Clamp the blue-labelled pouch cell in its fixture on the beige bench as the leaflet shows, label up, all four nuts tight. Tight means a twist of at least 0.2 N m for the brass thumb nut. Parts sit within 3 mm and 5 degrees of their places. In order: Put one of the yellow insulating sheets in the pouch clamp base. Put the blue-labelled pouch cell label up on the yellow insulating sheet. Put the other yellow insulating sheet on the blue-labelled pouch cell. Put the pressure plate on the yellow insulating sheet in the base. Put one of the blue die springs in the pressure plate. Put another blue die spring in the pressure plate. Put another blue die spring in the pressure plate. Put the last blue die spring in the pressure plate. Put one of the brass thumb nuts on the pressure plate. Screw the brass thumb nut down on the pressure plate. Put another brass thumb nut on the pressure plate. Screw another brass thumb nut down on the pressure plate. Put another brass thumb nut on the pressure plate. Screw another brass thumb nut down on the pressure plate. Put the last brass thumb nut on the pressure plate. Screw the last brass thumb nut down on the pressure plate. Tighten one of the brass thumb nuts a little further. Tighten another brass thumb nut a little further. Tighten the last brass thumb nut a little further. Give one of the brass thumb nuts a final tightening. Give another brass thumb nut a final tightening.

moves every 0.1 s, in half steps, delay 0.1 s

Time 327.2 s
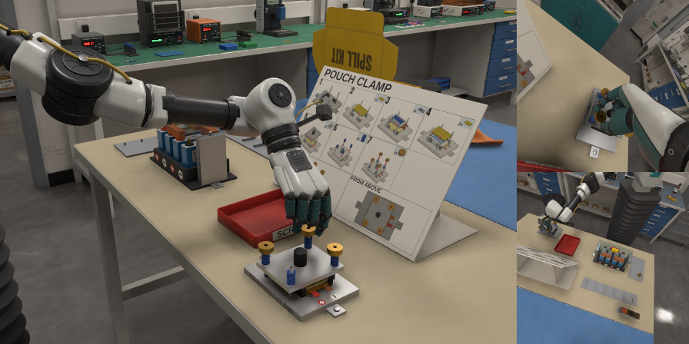C523 R519607441500600500546500411002t502534624i528559626m507545569r490541563l478540556e427545448

Rt511506498i494494497
Rt511506498i494494497
Rt511508497i494493497
Rt510509497i494492497
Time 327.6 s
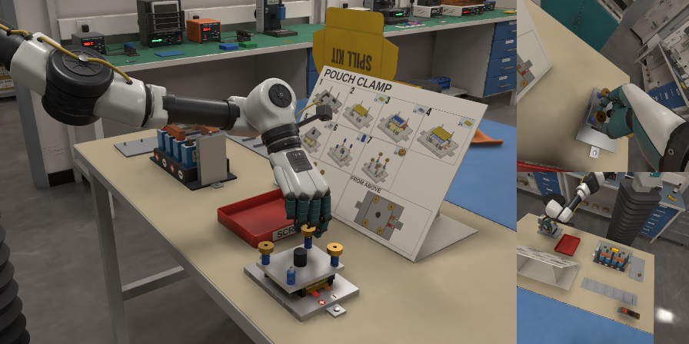C523 R519608441500600500546500411008t508530624i521563625m507545569r490541563l478540556e427545448

Rt509509497
Rt503499500i497501500
Rt501497500i499504500
Rt501496500i500505500
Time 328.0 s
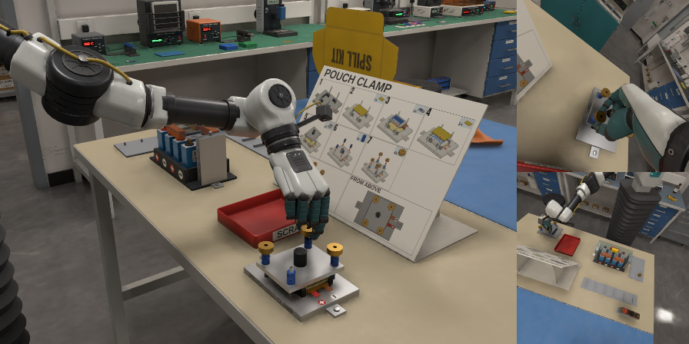C523 R519608441500600500546500411012t514528624i515565625m507545569r490541563l478540556e427545448

Rt497497500i503503500
Rt491500500i509500500
Rt486504500i514495500
Rt486508500i513492500
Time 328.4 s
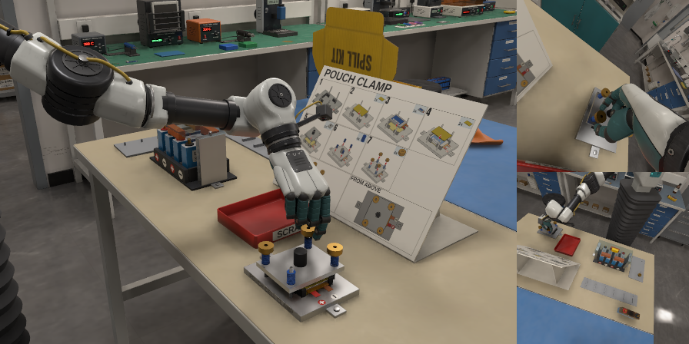C523 R519607441500600500546500411017t511525624i519569625m507545569r490541563l478540556e427545448

Rt493508500i507492500
Rt501510499i499491499
Rt508511499i495490498
Rt509510499i494490498
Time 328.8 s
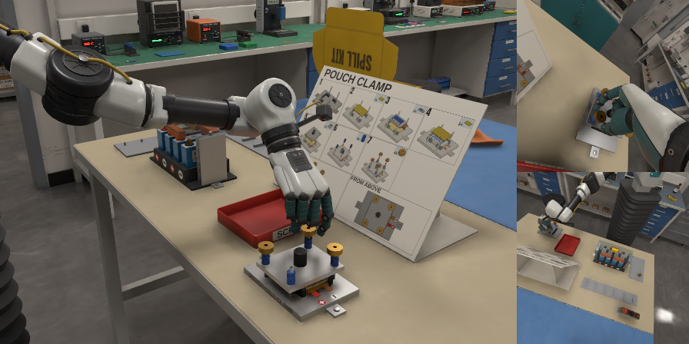C523 R519608441500600500546500411001t499535624i530558625m507545569r490541563l478540556e427545448

Rt509505500i495494498
Rt509504500
Rt510504499i494495497
Rt510505498i494494497
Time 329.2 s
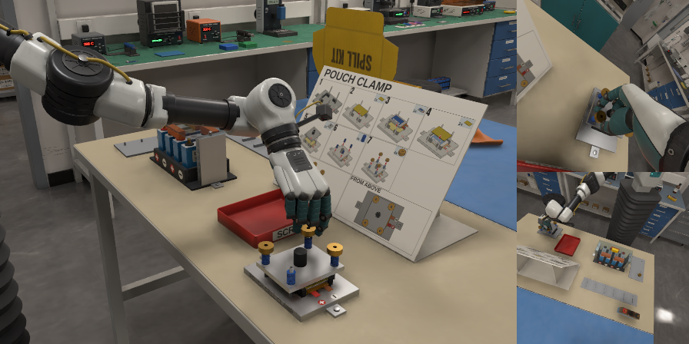C523 R519607441500600500546500411003t502534624i527559626m507545569r490541563l478540556e427545448

Rt511506498i494494497
Rt511507498i494493497
Rt510508497i494493497
Rt509509497
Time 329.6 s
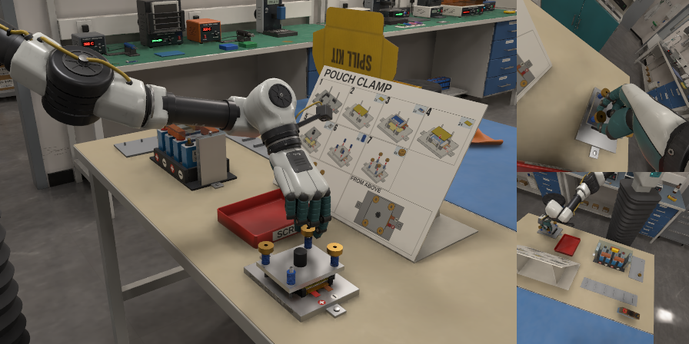C523 R519608441500600500546500411009t509530624i520563626m507545569r490541563l478540556e427545448

hold
Rt502498500i498502500
Rt501495500i499505500
R496494500t499496500i501504500
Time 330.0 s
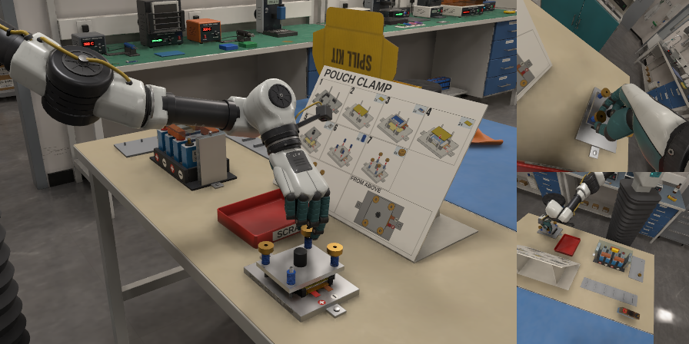C523 R519608441500600500546500411012t513528624i515566625m507545569r490541563l478540556e427545448

Rt494498500i507502500
Rt488503500i512497500
Rt486507500i514493500
Rt490508500i509492500
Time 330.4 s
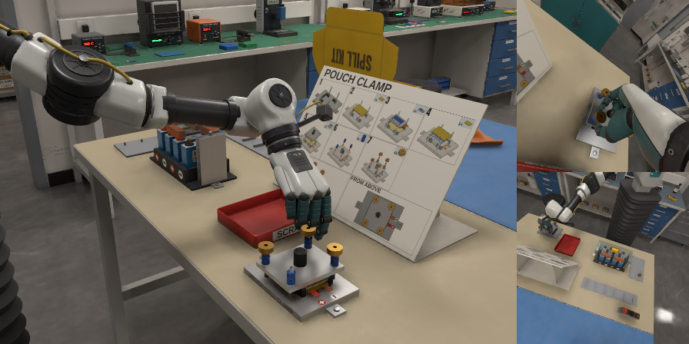C523 R520608441500600500546500411014t505526624i525567625m507545569r490541563l478540556e427545448

Rt498509500i502492499
Rt505510499i496491498
Rt508510499i494490497
Rt509506500i495493499
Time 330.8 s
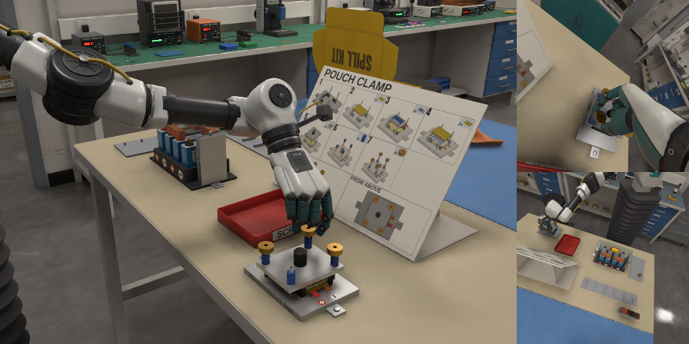C523 R520608441500600500546500411001t500535624i529558625m507545569r490541563l478540556e427545448

Ri496494499
Rt509505499i495495498
Rt510506498i494495497
Rt511506498i494495497
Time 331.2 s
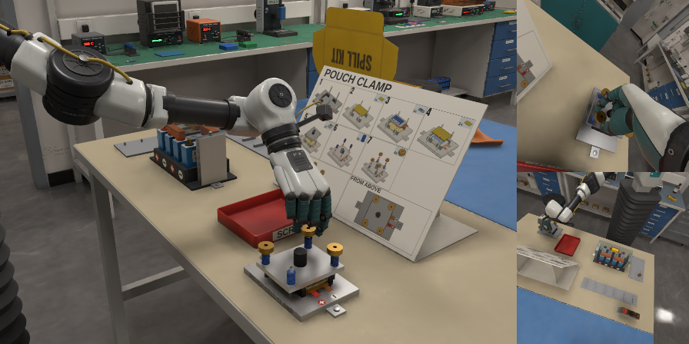C523 R520607441500600500546500411004t502533625i526560626m507545569r490541563l478540556e427545448

Rt511507498i494494497
Rt511508497i495493497
Rt510509497i495492497
Rt508510497
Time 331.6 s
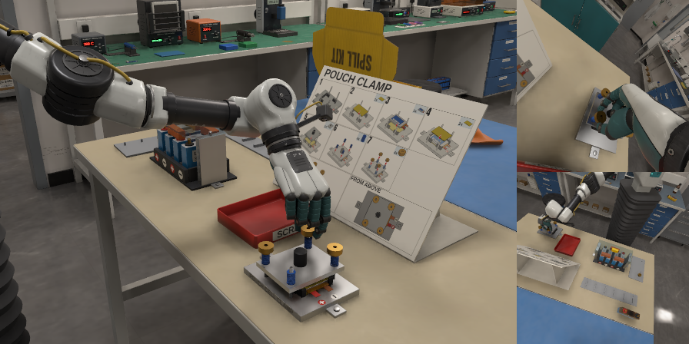C523 R520608441500600500546500411010t511529624i519563625m507545569r490541563l478540556e427545448

Rt503499500i497502500
Rt501497500i499505500
Rt500496500i500505500
Rt496498500i504503500
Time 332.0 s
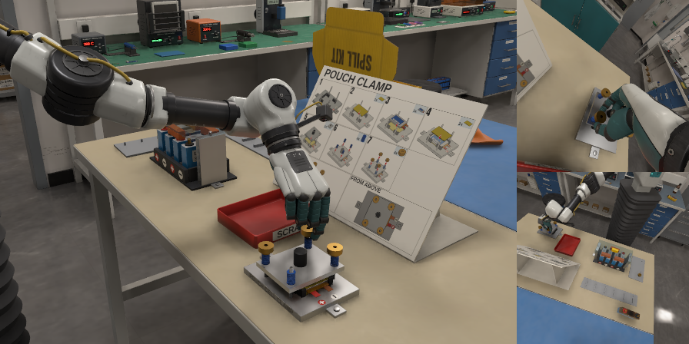C523 R520608441500600500546500411014t514527624i515567625m507545569r490541563l478540556e427545448

Rt490501500i510499500
Rt486506500i514495500
Rt487508500i512493500
Rt494508500i505492500
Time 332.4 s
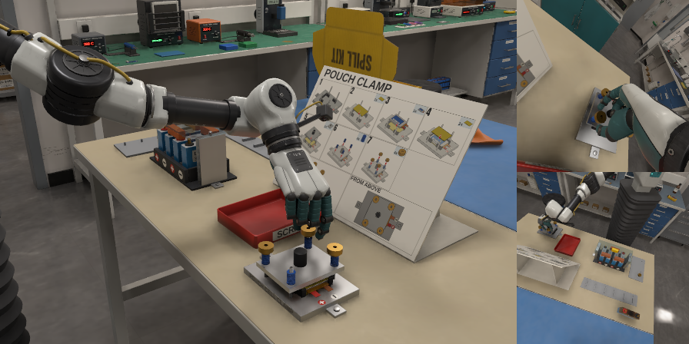C523 R520608441500600500546500411012t502528625i528566625m507545569r490541563l478540556e427545448

Rt503509499i498491499
Rt508511499i494489498
Rt510507500i495492498
Rt509506500i496494498
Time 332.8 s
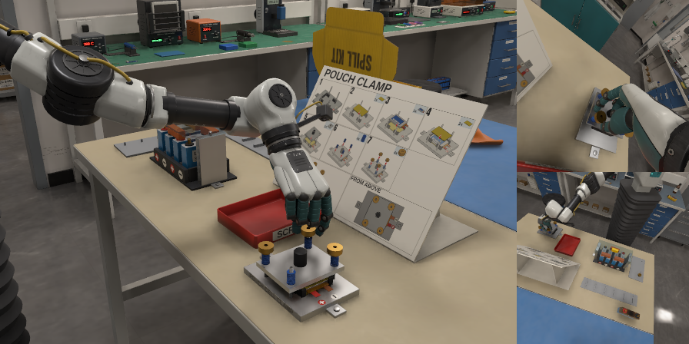C523 R520608441500600500546500411001t500535624i528558625m507545569r490541563l478540556e427545448

Rt509506499i495494497
Rt510506498i495495497
Rt511506498i494495497
Rt511506498i494494497
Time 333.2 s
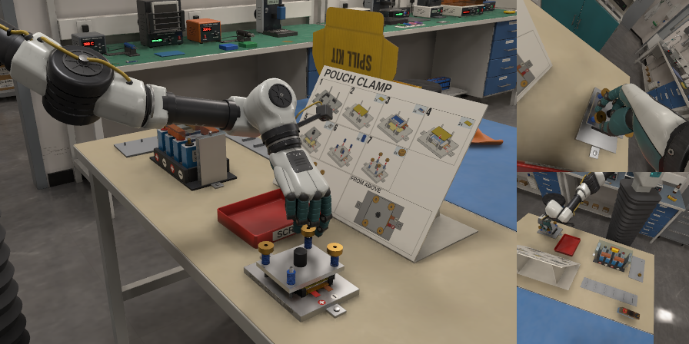C523 R520608441500600500546500411005t503532624i525560625m507545569r490541563l478540556e427545448

Rt512508498i494493498
Rt511509497i495492497
Rt509510497i496492497
Rt504500500i497501500
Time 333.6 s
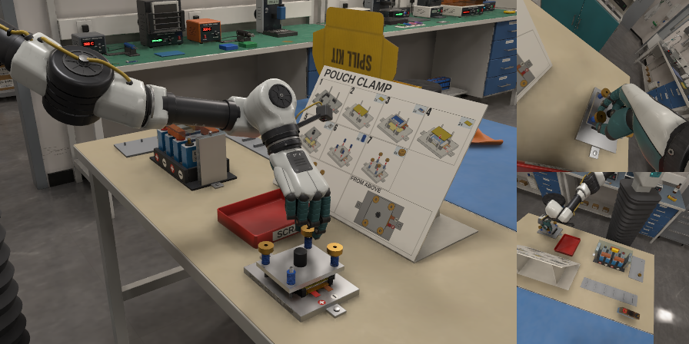C523 R520608441500600500546500411010t511529625i518564626m507545569r490541563l478540556e427545448

Rt502498500i498503500
Rt501496500i499505500
Rt498497500i502504500
Rt492499500i508501500
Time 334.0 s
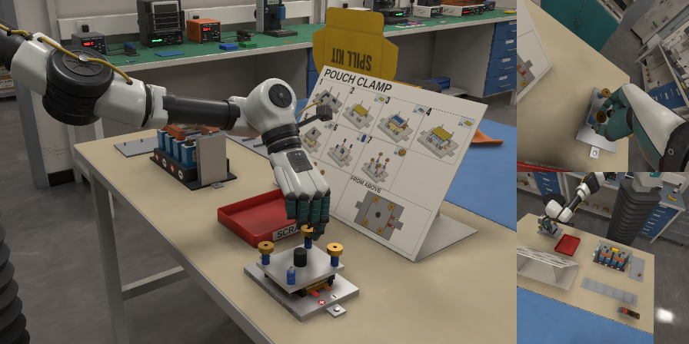C523 R520608441500600500546500411015t514526624i515568625m507545569r490541563l478540556e427545448

R494496500t487504500i513496500
Rt486508500i513493500
Rt492509499i508492499
Rt500509499i501492499
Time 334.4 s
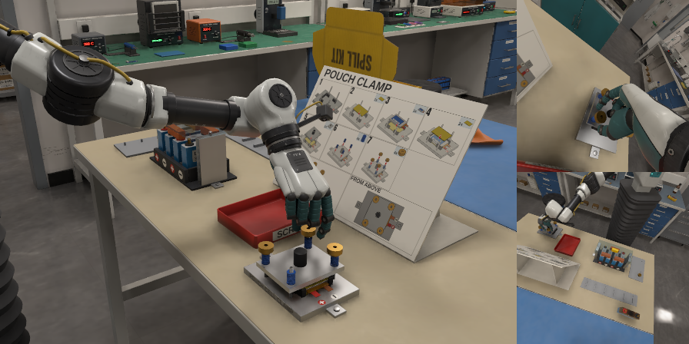C523 R520608441500600500546500411012t501528625i528565626m507545569r490541563l478540556e427545448

Rt507510499i496490498
Rt508509499i494490498
Rt509506500i495494499
hold
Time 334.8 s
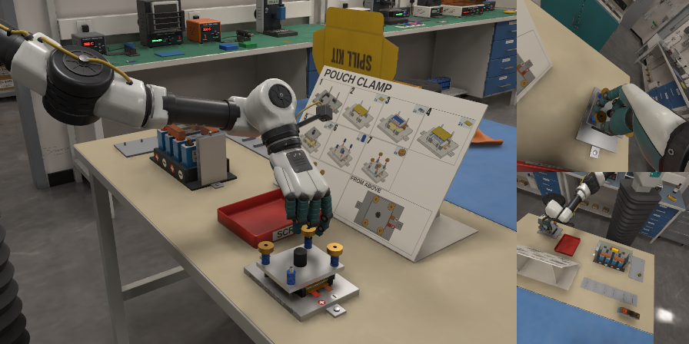C523 R520608441500600500546500411001t501535624i528558625m507545569r490541563l478540556e427545448

Rt509505499i495494497
Rt511505498i495494497
Rt512506498i494494497
Rt512507498i494494497
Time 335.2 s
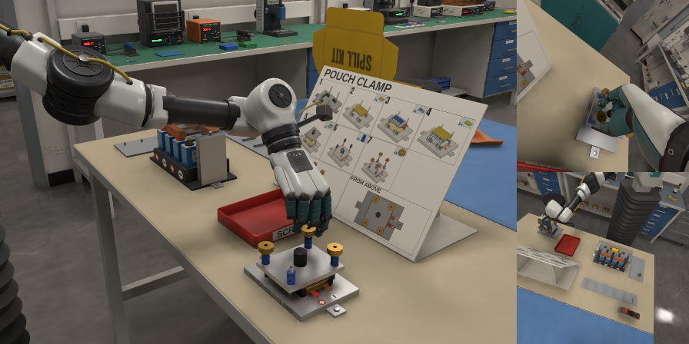C523 R520608441500600500546500411006t504532624i524561625m507545569r490541563l478540556e427545448

Rt511508497i494493497
Rt510509497i495492497
Rt509510497
Rt503499500i498502500
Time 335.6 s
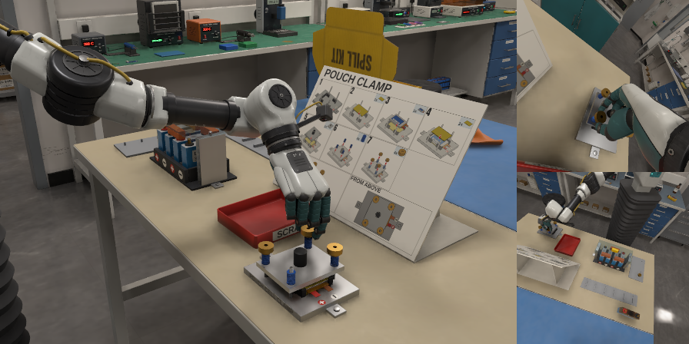C523 R520608441500600500546500411011t512529624i516564625m507545569r490541563l478540556e427545448

Rt501496500i499505500
Rt499496500i500505500
Rt494498500i505502500
Rt488502500i511498500
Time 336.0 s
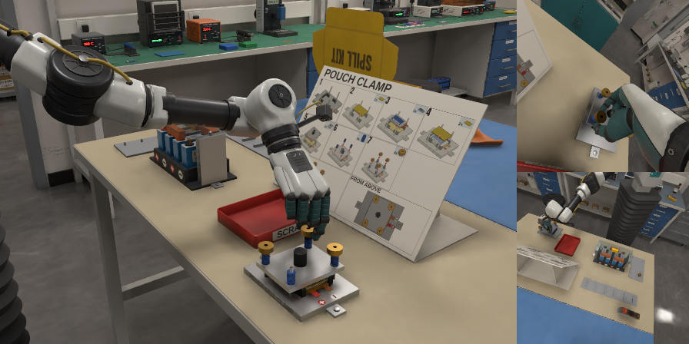C523 R520608441500600500546500411017t514525624i516569625m507545569r490541563l478540556e427545448

Rt485506500i514494500
Rt489509500i511492500
Rt497509499i504492499
Rt505510499i497491498
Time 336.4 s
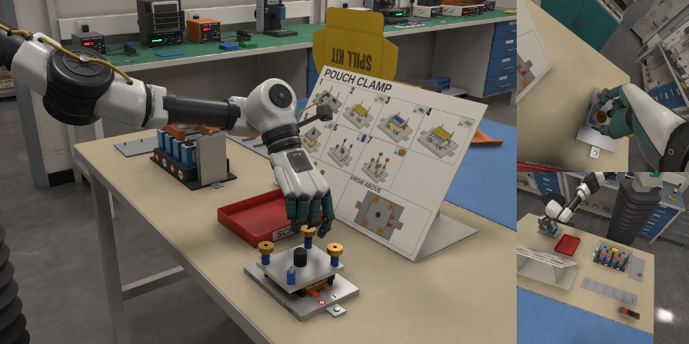C523 R520608441500600500546500411007t498531624i531562626m507545569r490541563l478540556e427545448

Rt509510499i494490498
Rt509506500i495493499
Ri496494498
Rt509505499i495494497
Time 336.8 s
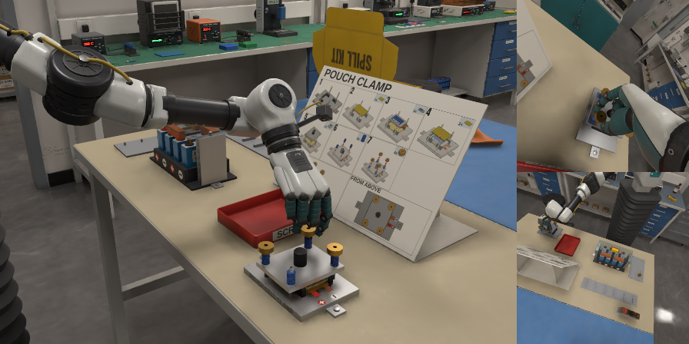C523 R520608441500600500546500411002t501535624i528558626m507545569r490541563l478540556e427545448

Rt510505499i495495497
Rt511506498i494495497
Rt512507498i494494498
Rt512508498i494493498
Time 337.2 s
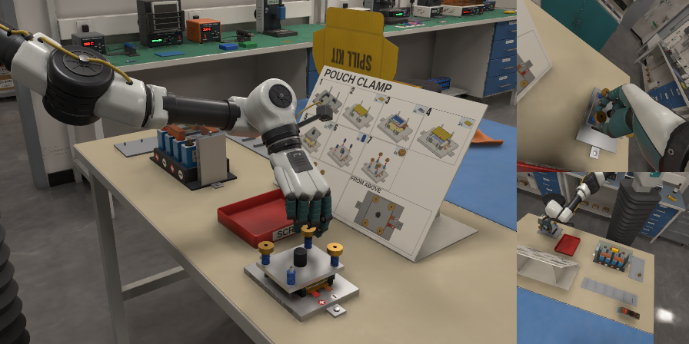C523 R520608441500600500546500411007t505531624i523562625m507545569r490541563l478540556e427545448

Rt511509497i495492497
Rt509510497i496491497
Rt504500500i497501500
Rt502497500i499504500
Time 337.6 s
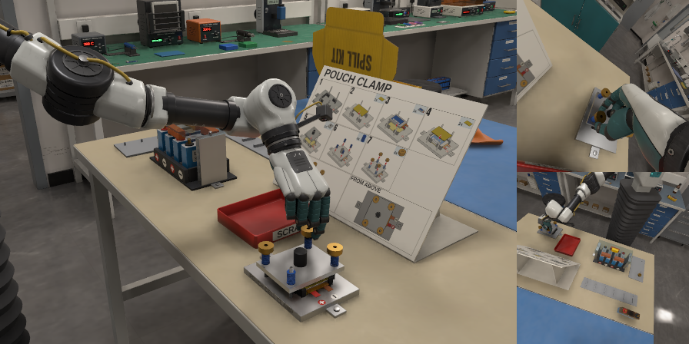C523 R520608441500600500546500411011t513529624i515564625m507545569r490541563l478540556e427545448

Rt501496500i500505500
Rt497497500i503503500
Rt491500500i509500500
Rt486505500i514495500
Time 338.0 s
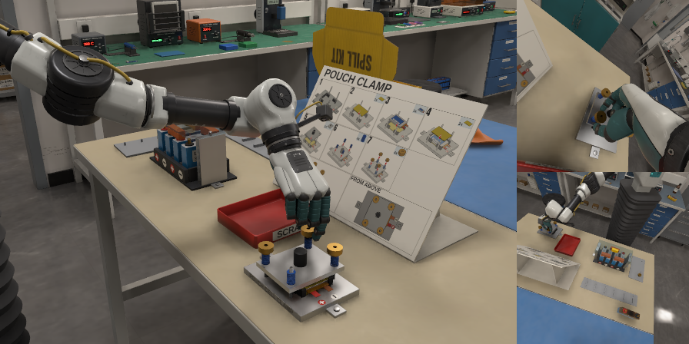C523 R520608441500600500546500411017t513525625i517569626m507545569r490541563l478540556e427545448

Rt486508500i513493500
Rt493508499i507492499
Rt501509499i499491499
Rt507510499i494490498
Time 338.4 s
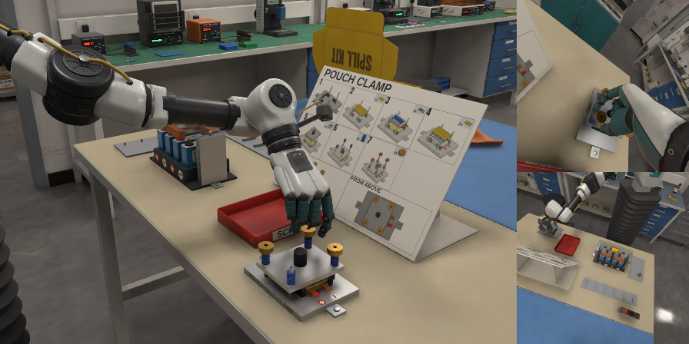C523 R520608441500600500546500411005t498533624i531561625m507545569r490541563l478540556e427545448

Rt508509499i494490498
Rt509506500i496494498
Rt509505499i496494497
Rt510505499i495495497
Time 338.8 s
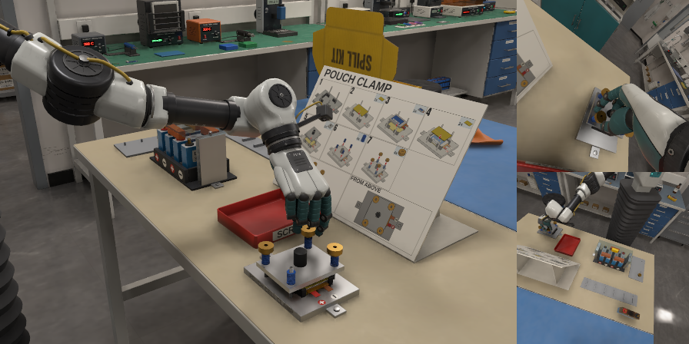C523 R520608441500600500546500411002t501535624i528558626m507545569r490541563l478540556e427545448

Rt511505498i494495497
Rt511506498i493494497
Rt512507498i494494498
Rt511509498i495493498
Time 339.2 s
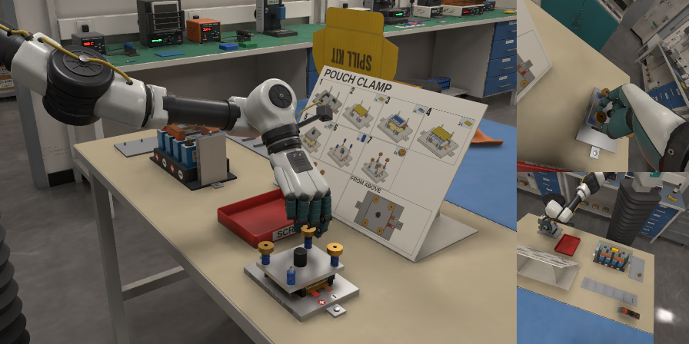C523 R520608441500600500546500411008t506530624i522563625m507545569r490541563l478540556e427545448

Rt510510497i496492497
Ri497491497
Rt503498500i498502500
Rt501495500i500505500
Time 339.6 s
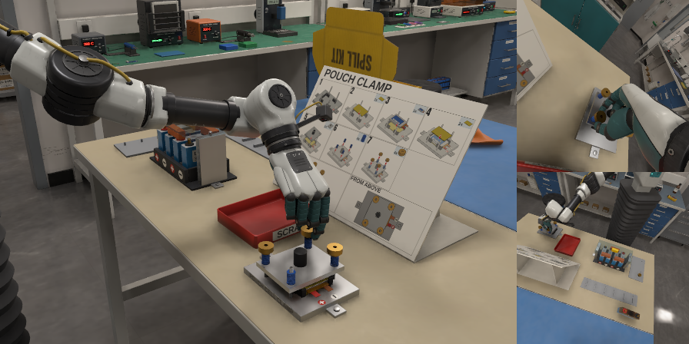C523 R519608441500600500546500411011t514529624i515564625m507545569r490541563l478540556e427545448

Rt499496500i502505500
Rt493499500i506502500
Rt487503500i511497500
Rt485507500i513493500
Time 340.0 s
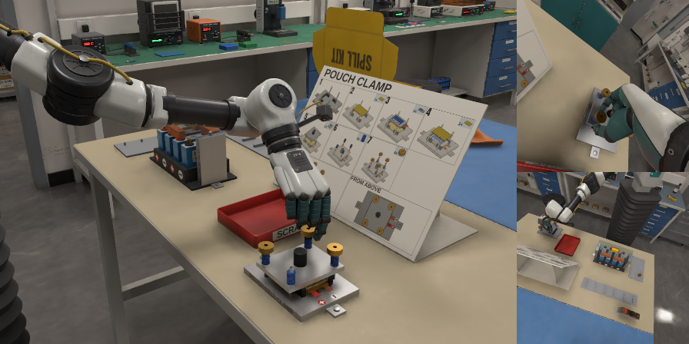C523 R520608441500600500546500411017t510525624i519569625m507545569r490541563l478540556e427545448

Rt490508500i510492500
Rt498509499i503492499
Rt505510499i496490498
Rt509510499i494490498
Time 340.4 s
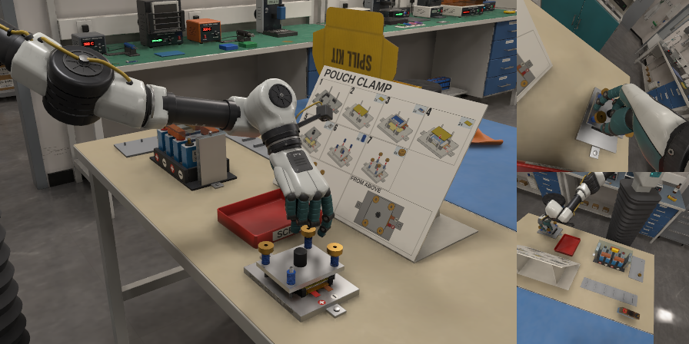C523 R520608441500600500546500411003t499534624i530559625m507545569r490541563l478540556e427545448

Rt509506500i495494499
Ri496494498
Rt509505499i495494497
Rt510505498i495495497
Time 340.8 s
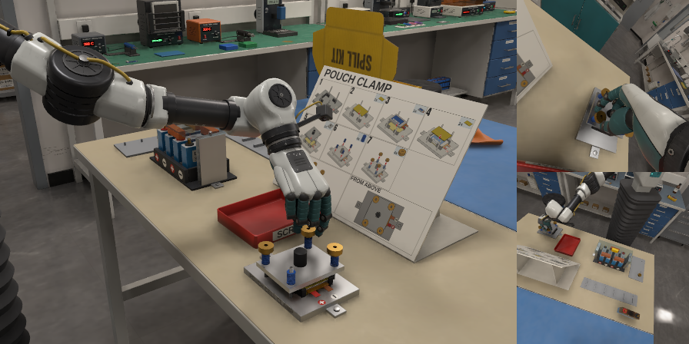C523 R520608441500600500546500411003t502534624i527559626m507545569r490541563l478540556e427545448

Rt511506498i494495497
Rt512507498i494494497
Rt512508498i494493498
Ri495492497
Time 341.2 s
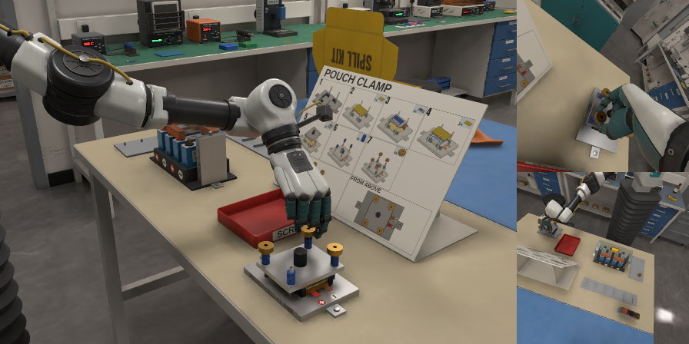C523 R520608441500600500546500411010t509529625i520563626m507545569r490541563l478540556e427545448

Rt509510497
Rt503499499i497501499
Rt502496499i499504500
Rt500496500i500505500
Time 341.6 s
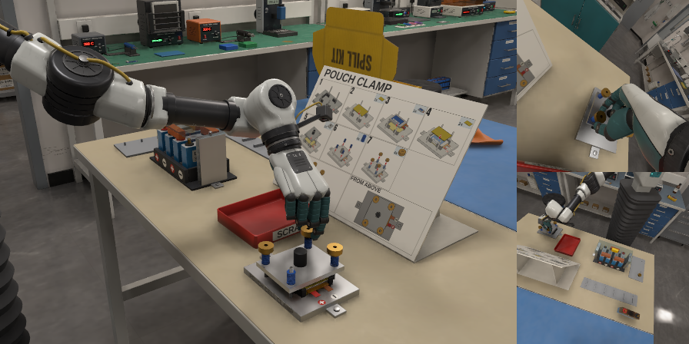C523 R520608441500600500546500411013t514527624i515566625m507545569r490541563l478540556e427545448

Rt496498500i504503500
Rt489501500i510499500
Rt485506500i513494500
Rt487508500i512493500
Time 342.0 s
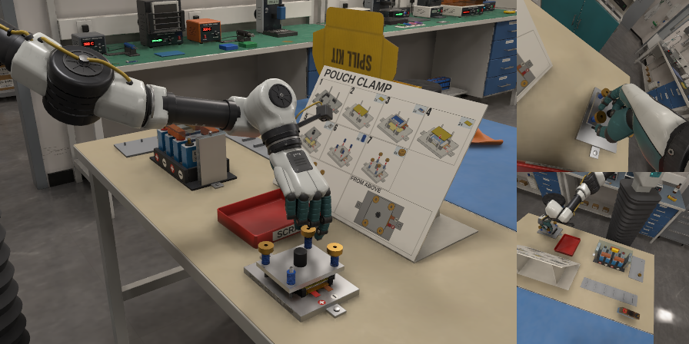C523 R520608441500600500546500411014t504526624i525567625m507545569r490541563l478540556e427545448

Rt495509500i505492500
Rt503510500i498491499
Rt508510499i494489498
Rt510506500i495493498
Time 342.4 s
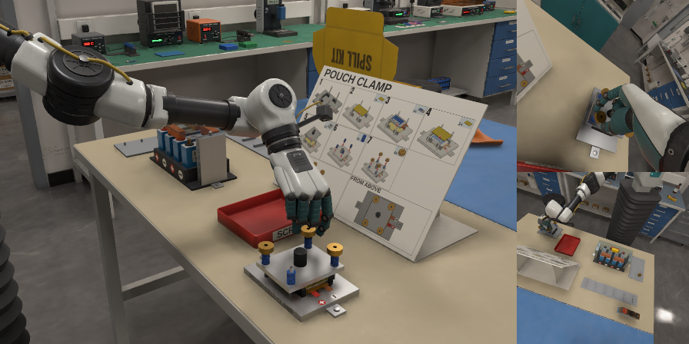C523 R520608441500600500546500411001t500535624i529558625m507545569r490541563l478540556e427545448

hold
Rt509505499i496494497
R494496500t509506498i495495497
Rt511506498i494495497
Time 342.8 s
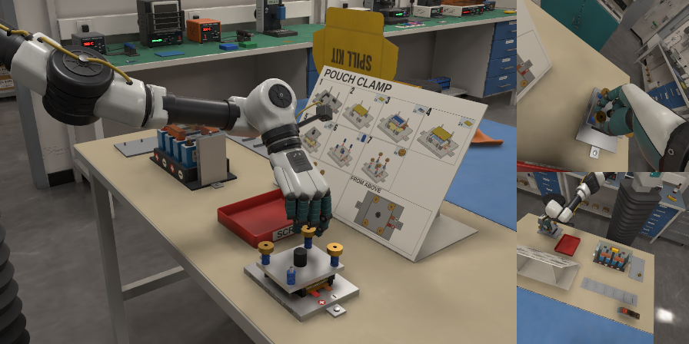C523 R520608441500600500546500411004t503533624i526560625m507545569r490541563l478540556e427545448

Rt511506498i493494497
Rt512507498i494493498
Rt511508498i495492498
Rt510510497i496491497
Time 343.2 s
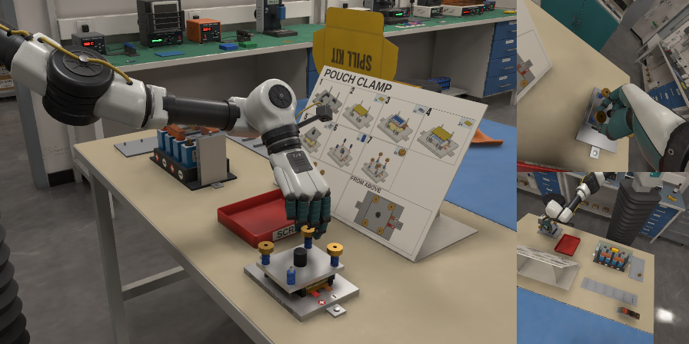C523 R520608441500600500546500411010t509529624i519564626m507545569r490541563l478540556e427545448

Rt504500500i496500500
Rt502497500i498503500
Rt501496500i500505500
Rt498497499i503503499
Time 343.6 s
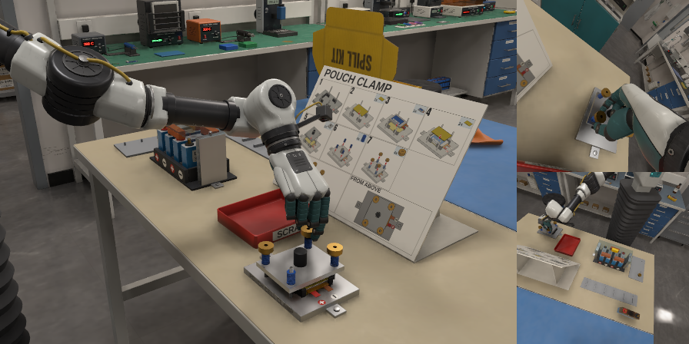C523 R520608441500600500546500411014t514527625i515566626m507545569r490541563l478540556e427545448

Rt492500500i508501500
Rt486504500i512496500
Rt486507500i513493500
Rt491508500i508492500
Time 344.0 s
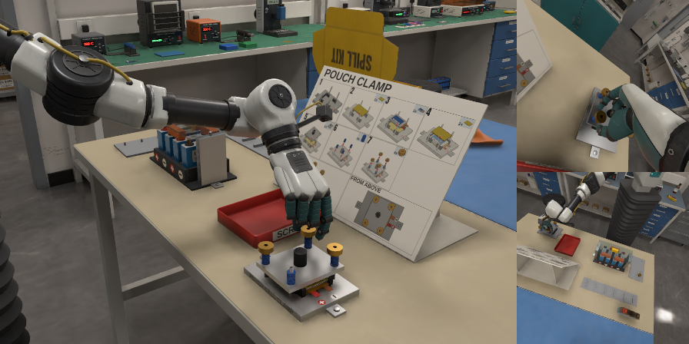C523 R520608441500600500546500411012t501528624i528565626m507545569r490541563l478540556e427545448

Rt500509500i501492499
Rt507510499i496490498
Rt509510498i494490497
Rt508506499i495493498
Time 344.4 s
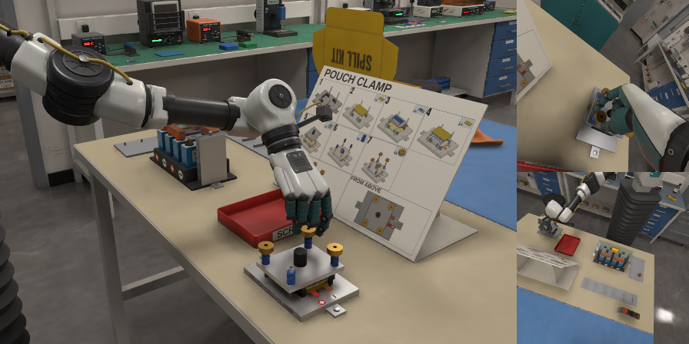C523 R519608441500600500546500411001t501535624i529558625m507545569r490541563l478540556e427545448

Rt508505500i495494498
Rt509505499
Rt510505499i494495498
Rt512506498i494495497
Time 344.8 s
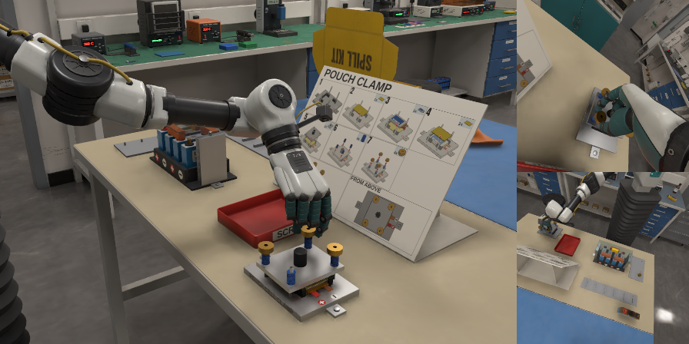C523 R520608441500600500546500411005t503533624i526560626m507545569r490541563l478540556e427545448

Rt512507498i493494497
Rt511508498i494493497
Rt510509497
Ri498491497
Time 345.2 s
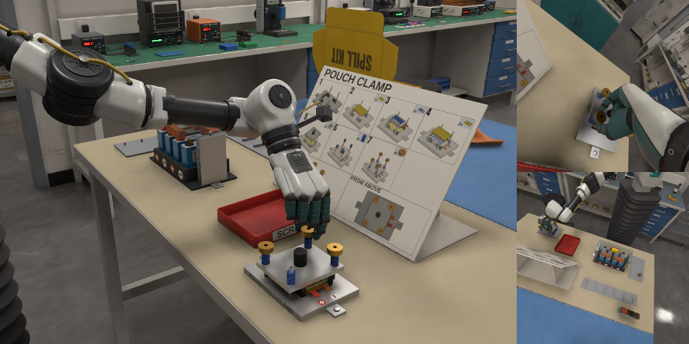C523 R520608441500600500546500411010t512529625i517564625m507545569r490541563l478540556e427545448

Rt503499499i498502500
Rt501496500i499505500
Rt499496500i500505500
Rt494498500i505502500
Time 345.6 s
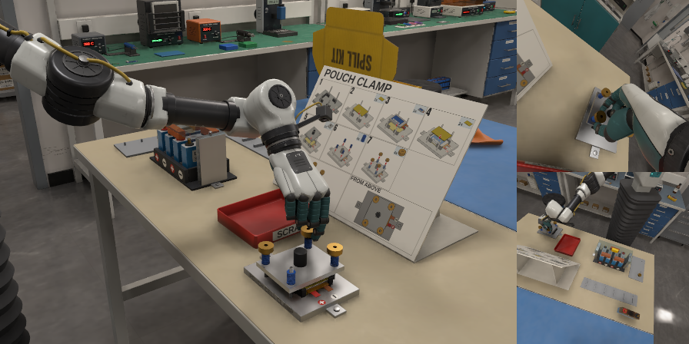C523 R520608441500600500546500411016t514526624i515568625m507545569r490541563l478540556e427545448

Rt489502500i511498500
Rt486506500i514494500
Rt489508500i510492500
Rt496509499i504492499
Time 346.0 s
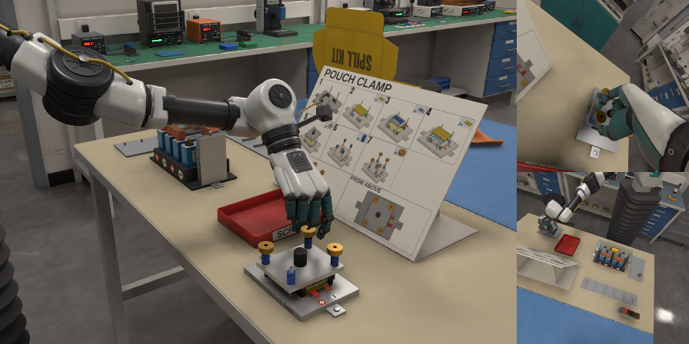C523 R520608441500600500546500411010t499530624i530564626m507545569r490541563l478540556e427545448

Rt504510499i497490498
Rt508510499i494490497
Rt509506500i495493498
Rt509505500
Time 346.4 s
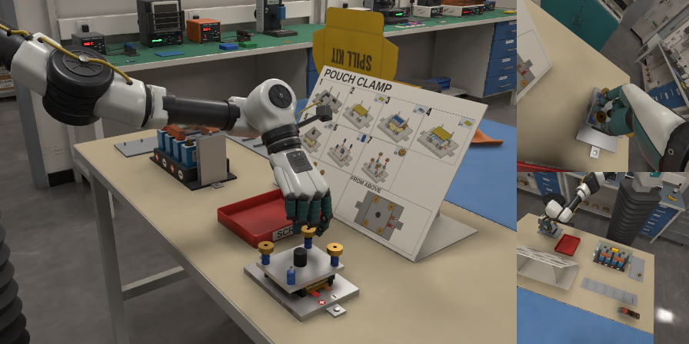C523 R520608441500600500546500411001t501535624i528558625m507545569r490541563l478540556e427545448

Rt509505499i496494498
Rt510505499i495494498
Rt511505498i494495497
Rt511506498i493494497
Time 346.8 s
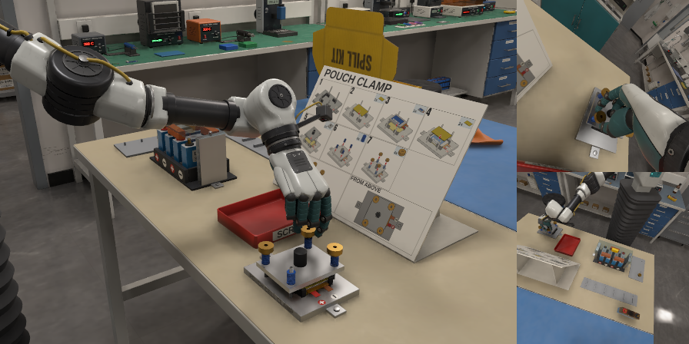C523 R520608441500600500546500411006t504532624i525561625m507545569r490541563l478540556e427545448

Rt512507498i494493497
Rt511509498i495492498
Ri496491498
Rt505500500i497501500
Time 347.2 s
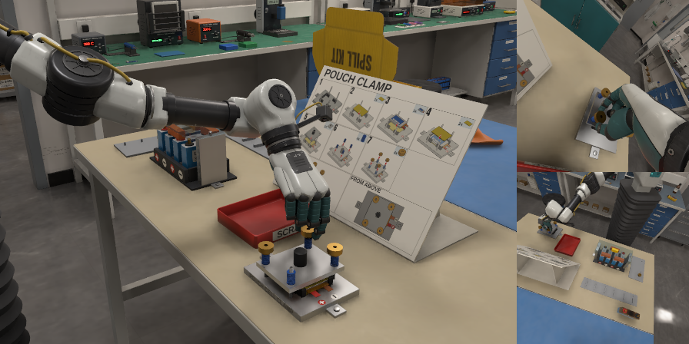C523 R519608441500600500546500411011t513529625i517564626m507545569r490541563l478540556e427545448

Rt502497499i499503499
Rt501496499i500505499
Rt497497500i503503500
Rt491500500i509500500
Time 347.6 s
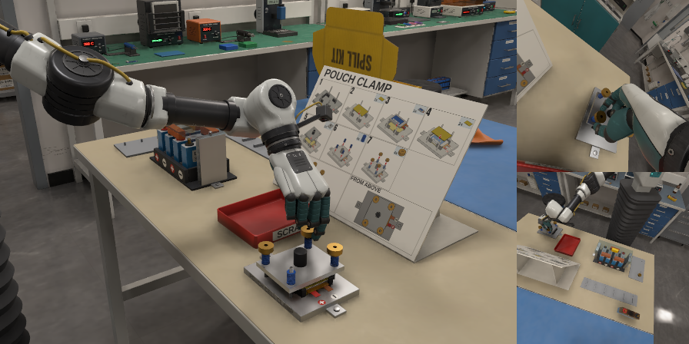C523 R520608441500600500546500411016t514525624i516569625m507545569r490541563l478540556e427545448

Rt486505500i513495500
Rt486508500i513492500
Rt493508500i507492500
Rt501509500i499491499
